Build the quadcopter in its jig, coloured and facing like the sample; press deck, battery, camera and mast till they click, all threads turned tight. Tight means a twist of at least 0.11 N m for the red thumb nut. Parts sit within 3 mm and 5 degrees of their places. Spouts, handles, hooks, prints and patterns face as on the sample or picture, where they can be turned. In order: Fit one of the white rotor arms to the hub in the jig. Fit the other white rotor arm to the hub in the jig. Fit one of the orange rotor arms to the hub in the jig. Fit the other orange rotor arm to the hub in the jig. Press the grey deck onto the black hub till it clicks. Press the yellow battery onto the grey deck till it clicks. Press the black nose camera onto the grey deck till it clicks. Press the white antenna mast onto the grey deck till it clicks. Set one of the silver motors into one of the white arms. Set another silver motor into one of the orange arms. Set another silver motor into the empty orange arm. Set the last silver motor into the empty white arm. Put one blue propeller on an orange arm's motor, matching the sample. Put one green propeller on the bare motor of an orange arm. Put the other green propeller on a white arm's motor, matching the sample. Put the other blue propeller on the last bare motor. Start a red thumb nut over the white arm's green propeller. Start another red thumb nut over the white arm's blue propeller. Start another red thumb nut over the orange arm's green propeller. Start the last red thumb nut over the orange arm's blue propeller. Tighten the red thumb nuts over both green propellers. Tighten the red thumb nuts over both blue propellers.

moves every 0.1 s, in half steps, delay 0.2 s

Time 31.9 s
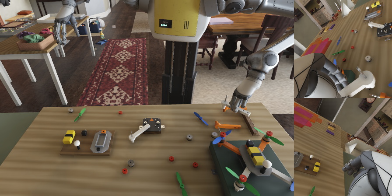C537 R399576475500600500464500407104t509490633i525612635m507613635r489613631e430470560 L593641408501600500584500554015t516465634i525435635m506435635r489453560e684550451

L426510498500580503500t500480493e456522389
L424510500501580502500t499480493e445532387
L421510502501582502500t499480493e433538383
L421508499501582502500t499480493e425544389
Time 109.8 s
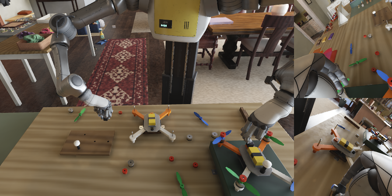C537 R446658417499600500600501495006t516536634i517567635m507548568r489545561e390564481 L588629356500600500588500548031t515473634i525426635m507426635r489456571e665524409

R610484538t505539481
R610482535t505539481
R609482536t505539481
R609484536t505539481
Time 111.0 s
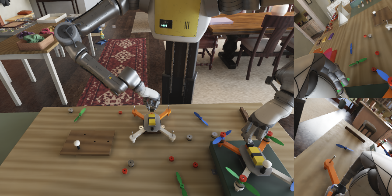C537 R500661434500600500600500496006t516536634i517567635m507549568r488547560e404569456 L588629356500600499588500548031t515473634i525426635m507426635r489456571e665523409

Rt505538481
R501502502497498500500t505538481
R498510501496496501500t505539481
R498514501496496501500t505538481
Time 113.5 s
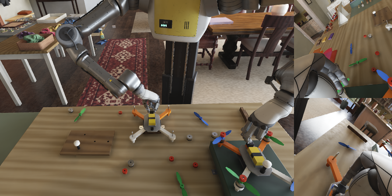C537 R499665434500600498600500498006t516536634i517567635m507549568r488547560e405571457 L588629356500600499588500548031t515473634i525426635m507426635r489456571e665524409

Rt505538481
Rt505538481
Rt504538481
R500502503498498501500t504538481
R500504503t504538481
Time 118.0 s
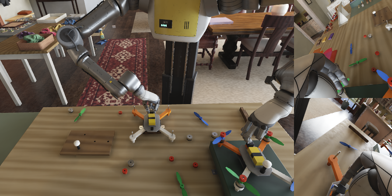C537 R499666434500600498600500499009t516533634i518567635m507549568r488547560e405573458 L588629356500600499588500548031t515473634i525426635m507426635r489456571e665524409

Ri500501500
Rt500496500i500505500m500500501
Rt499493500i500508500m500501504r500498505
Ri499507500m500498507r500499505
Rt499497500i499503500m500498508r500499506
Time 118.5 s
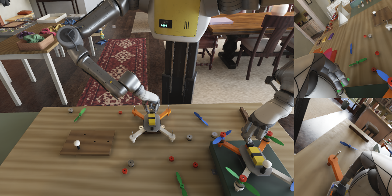C537 R499666434500600498600500499016t515529634i517572635m507549569r489546561e405573458 L588629356500600499588500548031t515473634i525426635m507426635r489456571e665524409

R500488503i500499500m499498507r501499506
R500468503i500498500m499500505e496474488
R497448500t500501500r500498504
R494434499r500499502
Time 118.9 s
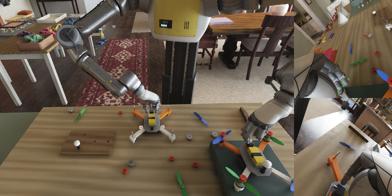C537 R499663434500600497600500499019t515526634i517575635m507546578r489545569e405570457 L588629356500600499588500548031t515473634i525426635m507426635r489456571e665524409

R484440494
R469460487
R472480488m500500501
R485492496
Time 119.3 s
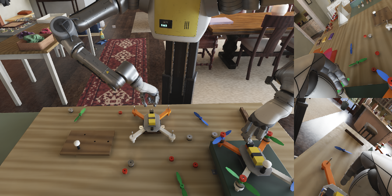C537 R496652432500600497600500499018t515527634i516575635m506547579r489544571e400561458 L588629356500600500588501548031t515473634i525426635m507426635r489456571e665524409

R496498501
hold
hold
R500500503
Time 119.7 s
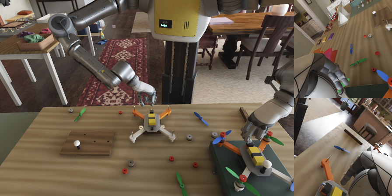C537 R494651431500600498600500499018t515527634i516575635m507547580r489544571e400561459 L588629356500600499588500548031t515473634i525426635m507426635r489456571e665524409

hold
R498502504
hold
hold
hold
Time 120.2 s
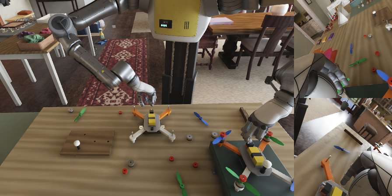C537 R494651431500600498600500499018t515527634i516575635m507547580r489544571e400561459 L588629356500600499588500548031t515473634i525426635m507426635r489456571e665524409

Rt500499501i500502501
Rt498492502i501511502m500501512
Rt496479502i501523502m499515537
Rt495470500i504527500m499539550
Rt496472497i506523498m499560540
Ri505514497m501551518
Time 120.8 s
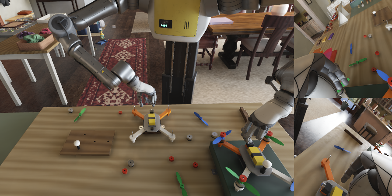C537 R494651431500600498600500499044t512513636i517592638m505552607r489544571e400561459 L588629356500600499588500548031t515473634i525426635m507426635r489456571e665524409

Ri505508498m501528502
Rm501511499
Rm501504500
R497498502t501504501i501496501m501497501
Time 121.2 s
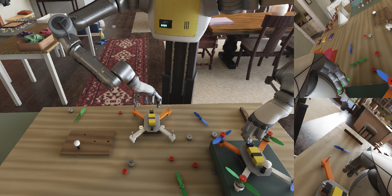C537 R494651431500600498600500499104t509491633i524612635m506610635r489544571e400561459 L588629356500600499588500548031t515473634i525426635m507426635r489456571e665524409

R480498492500504500500t501508501i500493501m500492500
R459500480500508500500t502511501i500490501m500489500
R433500467500512500500t502511500i500490500m500489500
R413500456500516500500t502510500i500490500m500489500
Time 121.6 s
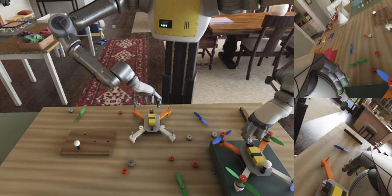C537 R491651430500600498600500497094t510496634i525607636m507606635r489544571e398561462 L588629356500600499588501548031t515473634i525426635m507426635r489456571e665524409

R400500448500518500500t502510500i500490499m500489500
R398500445500520500500t502510500i500490500m500489500
R398498445500520500500t502511500i500490500m500489500
R398498445500520500500t502510500i500490500m500489500
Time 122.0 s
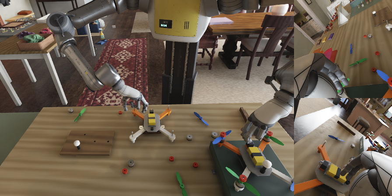C537 R472651419500600499599500485068t512509634i525593635m507592635r489544571e392560473 L588629356500600499588500548031t515473634i525426635m507426635r489456571e665524409

R398500445500520500500t501509500i500489500m500495500
R398500445500518500500t500502500i500495500m500495500
R397498443500518503500t500502500i500496500
R398500445500520503500
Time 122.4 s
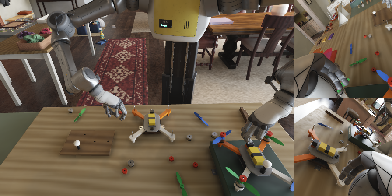C537 R450651407500600500596500471044t514521634i525580636m507581635r489544571e390562478 L588629356500600499588500548031t515473634i525426635m507426635r489456571e665524409

R398500445500520500500t501512498i500493499m500495498r500500498
R400500445500520500500t500501500i500499500m500499500r500500501
R404508447498518501500t500499500i500501500r500500501
R411518450500518503500t499496501m500502501r500500501
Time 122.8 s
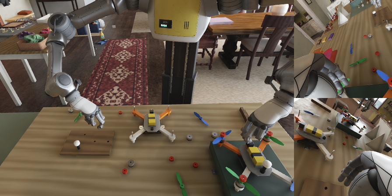C537 R427651394501600500591499458033t515527633i525575635m507576634r489544570e392564476 L588629356500600499588500548031t515473634i525426635m507426635r489456571e665524409

R439532465500512503500
R470542482500506503500
R492532496
hold
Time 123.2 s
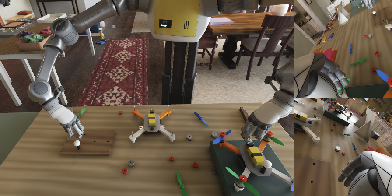C537 R411657385501600501586499448039t514523634i525578635m507578635r489544571e397571470 L588629356500600499588500548031t515473634i525426635m507426635r489456571e665524409

hold
hold
hold
hold
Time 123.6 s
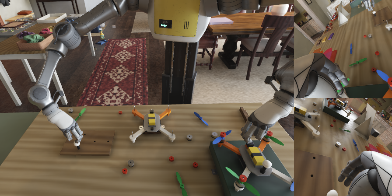C537 R410659385500600500585500448039t514523634i525578635m507578635r489544571e397571470 L588629356500600499588500548031t515473634i525426635m507426635r489456571e665523409

hold
R501498502
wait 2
R501516502
R504536502
R504542502
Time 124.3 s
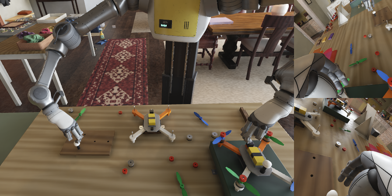C537 R410660384500600500585500448039t514523634i525578635m507578635r489544571e398572469 L588629356500600499588500548031t515473634i525426635m507426635r489456571e665523409

R501536502
R500520503
R500506503
hold
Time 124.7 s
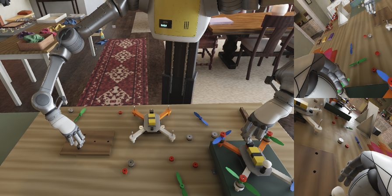C537 R411668384500600501585500448039t514523634i525578635m507578635r489544571e402578468 L588629356500600499588500548031t515473634i525426635m507426635r489456571e665523409

hold
Rt500502500i500498500m500498500
Rt501506500i500495500m500495500
hold
Rt501505500i500495500m500495500
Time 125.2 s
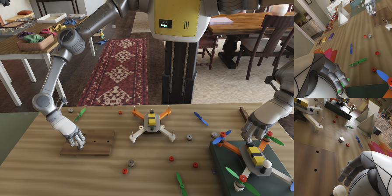C537 R411669384500600500585500448037t514524634i525577635m507577635r489544571e402578467 L588629356500600499588500548031t515473634i525426635m507426635r489456571e665523409

Rt501504500i500495500m500495500
Ri500495500m500495500
Rt501503500i500495500m500495500
Rt501504500i500495500m500495500
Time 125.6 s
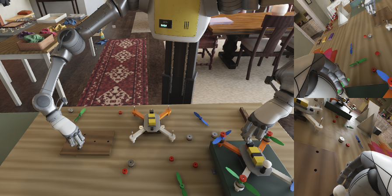C537 R411669384500600500585500448024t515531634i525570635m507570635r489544571e402578468 L588629356500600499588500548031t515473634i525426635m507426635r489456571e665523409

Rt500499500i500499500m500495500
Rt500506499i500497499m500498499
Rt502518494i499492497m500493496r500500497
Rt503524492i498490496m500492495
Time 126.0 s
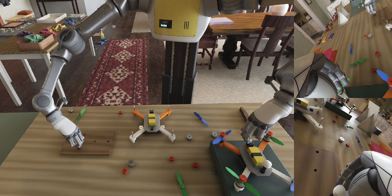C537 R411669384500600500585500448020t515530635i526567636m507566636r489544571e402578468 L588629356500600499588500548031t515473634i525426635m507426635r489456571e665523409

R501494504t502522493i498490497m499491496r500500497
R501474504t502521493i498488496m499490496r500500497
R505452504t502522493i498487496m499489496r500500497
R527436510499494498500t502522493r500500497
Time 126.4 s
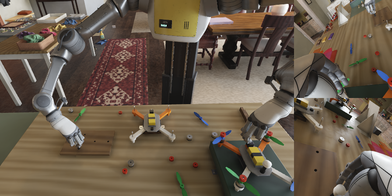C537 R411668384500600500585500448017t516534634i526567635m507566635r489544568e402578468 L588629356500600499588500548031t515473634i525426635m507426635r489456571e665523409

R556430517499488498500t502523492r500501497
R582442523500482500500t502526490i497486495m500488494r500501497
R601460529502478499500t503529489i497484495m500487494r500501497
R610470528502476499500t503530488i497484494m500486493r500501497
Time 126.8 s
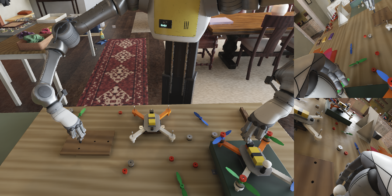C537 R419655387500600500588500453017t516533634i526567635m506566635r489544564e394566472 L588629356500600499588500548031t515473634i525426635m507426635r489456571e665523409

R611474529502474499500t503530488
R611474529500474497500t503530488r500501499
R612476531500474497500t503530488r500501499
R612478531500474500500t503530488
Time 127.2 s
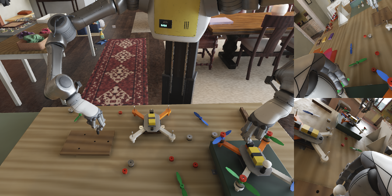C537 R439649392499600500595501467017t516534634i525567635m507566635r489545561e394562471 L588629356500600500588500548031t515473634i525426635m507426635r489456571e665523409

R612482531500474500500t503530488
R612486531502474499500t503530488
R612492531500474497500t503530488
R612494531500474497500t503530488
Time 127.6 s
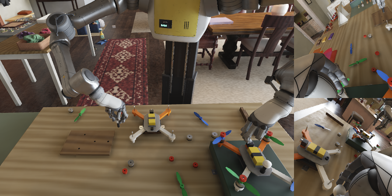C537 R466645399499600500599501488017t516534634i525567635m507566635r489546560e398560461 L588629356500600499588500548031t515473634i525426635m507426635r489456571e665523409

R610498531502476499500t503530488
R600516528500478500500t503530488
R585536523500480500500t503530488
R550548516t503530488
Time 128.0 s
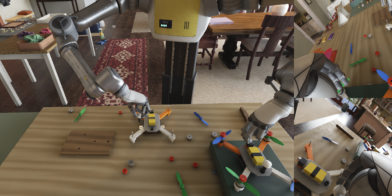C537 R490644405500600500600500507017t516534634i525567635m507566635r489546560e407562449 L588629356500600499588500548031t515473634i525426635m507426635r489456571e665523409

R519548509499496498500t503530488
R501530504t503530488
Rt503530488
Rt502530488
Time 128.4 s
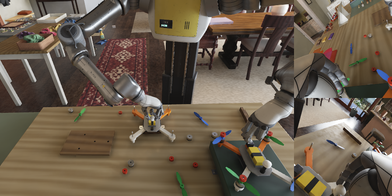C537 R500654407500600500599500514017t516534634i525567635m507566635r489546560e413569446 L588629356500600499588500548031t515473634i525426635m507426635r489456571e665524409

R500498503t502530488
R500500503t502530488
R497508502502500499500t502530488
R494514502503500498500t502530488
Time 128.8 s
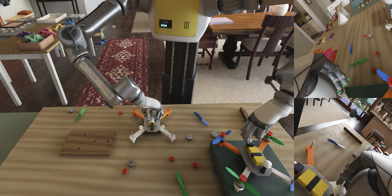C537 R500655407500600500599500514017t516534634i525567635m507566635r489546560e413570446 L588629356500600499588500548031t515473634i525426635m507426635r489456571e665524409

R494516502502500496500t502530488
R497514502t502530488
R500508503500500500500t502530488
Rt502530488
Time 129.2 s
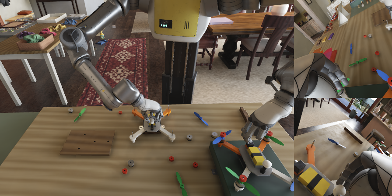C537 R499658407502600502599498514017t516534634i525567635m507566635r489546560e414573448 L588629356500600499588500548031t515473634i525426635m507426635r489456571e665524409

Rt502530488
Rt502530488
Rt502530488
Rt502530488
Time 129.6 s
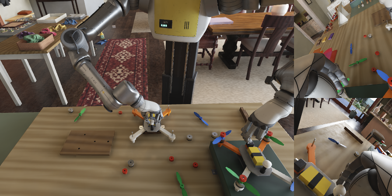C537 R499659407501600502599498514017t516534634i525567635m507566635r489546560e414573447 L588629356500600499588500548031t515473634i525426635m507426635r489456571e665524409

Rt502530488
R497500502t502530488
Rt502530488
Rt502530488
Rt502530488
Rt502530488i498484494
R498502504t502531487
R498510504t502531487
R498516504t502531487
R498520504t502530487
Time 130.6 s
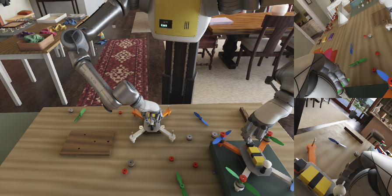C537 R499659407502600502599498514016t516534634i526566635m507566635r489546560e414573447 L588629356500600499588500548031t515473634i525426635m507426635r489456571e665524409

R498522504t502530488
Rt503531488
Rt503531488
Rt503531488
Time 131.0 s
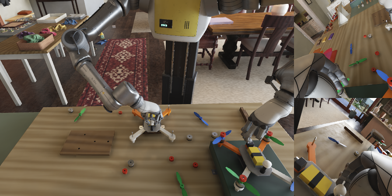C537 R499660407502600501599498514016t516534633i527566635m507565634r489546560e414574448 L588629357500600499588501548031t515473634i525426635m507426635r489456571e665524409

Rt503531488
R497514507t503531488
R497506507t503531488
R497496507t503531488
R496488505t503531488
R498486504t503530488i496484494m498485493
